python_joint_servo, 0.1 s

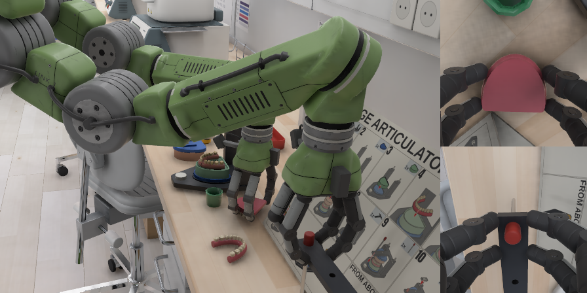R joints 34 -7 60 63 112 158 78, 437 -435 1011, 0 0 -100, 100 -1 0, 21, tips 18 -19 145, 18 18 145, -18 19 145, -18 -19 145. L joints -36 12 40 37 145 110 46, 482 -97 873, 0 0 -100, 71 70 0, 47, tips 18 32 146, 18 -31 146, -18 -38 146, -18 39 147. Torso joints 814. Base. Camera 150 -924 1396, 27 87 -41, 96 -28 4
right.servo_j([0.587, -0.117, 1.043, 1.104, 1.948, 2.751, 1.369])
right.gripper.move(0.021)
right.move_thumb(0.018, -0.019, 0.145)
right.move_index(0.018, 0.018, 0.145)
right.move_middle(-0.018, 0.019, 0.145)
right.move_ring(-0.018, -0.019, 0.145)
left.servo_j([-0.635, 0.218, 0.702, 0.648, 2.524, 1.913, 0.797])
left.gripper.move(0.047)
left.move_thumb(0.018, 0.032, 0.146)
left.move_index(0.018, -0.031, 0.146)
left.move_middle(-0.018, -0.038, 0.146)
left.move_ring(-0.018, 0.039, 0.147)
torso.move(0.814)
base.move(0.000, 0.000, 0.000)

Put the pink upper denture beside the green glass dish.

right.servo_j([0.585, -0.114, 1.041, 1.104, 1.946, 2.749, 1.372])
right.gripper.move(0.006)
right.move_thumb(0.018, 0.003, 0.136)
right.move_index(0.019, -0.015, 0.128)
right.move_middle(-0.017, -0.016, 0.125)
right.move_ring(-0.017, 0.016, 0.127)
left.servo_j([-0.632, 0.222, 0.689, 0.649, 2.534, 1.894, 0.807])
left.gripper.move(0.032)
left.move_thumb(0.018, 0.029, 0.146)
left.move_index(0.018, -0.024, 0.144)
left.move_middle(-0.018, -0.023, 0.144)
left.move_ring(-0.018, 0.023, 0.144)
